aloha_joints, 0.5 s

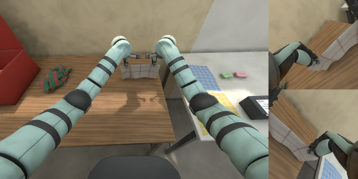R joints 61 14 -15 65 43 -93 50, 676 -122 933, 0 0 -100, 100 5 0, 0, tips 12 29 105, 18 40 105, 3 40 106. L joints 66 7 -20 60 37 -95 65, 667 49 933, 0 0 -100, -100 -5 0, 0, tips 12 -29 106, 18 -39 105, 4 -40 106. Torso joints 255. Base. Head 0 46. Camera 133 0 1374, 61 0 -79, 0 -100 0
[1.154, 0.115, -0.355, 1.040, 0.643, -1.666, 1.129, 0.00, 0.012, -0.029, 0.106, 0.018, -0.039, 0.105, 0.004, -0.040, 0.106, 1.072, 0.250, -0.270, 1.133, 0.753, -1.618, 0.877, 0.00, 0.012, 0.029, 0.105, 0.018, 0.040, 0.105, 0.003, 0.040, 0.106, 0.255, 0.000, 0.000, 0.000, 0.000, 0.799]

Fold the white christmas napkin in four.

[1.006, 0.204, -0.524, 1.327, 0.675, -1.728, 1.315, 0.00, 0.016, -0.062, 0.091, 0.015, -0.021, 0.095, 0.004, -0.029, 0.100, 0.881, 0.263, -0.296, 1.414, 0.696, -1.655, 0.950, 0.00, 0.016, 0.059, 0.091, 0.015, 0.023, 0.096, 0.005, 0.029, 0.100, 0.255, 0.000, 0.000, 0.000, 0.001, 0.799]
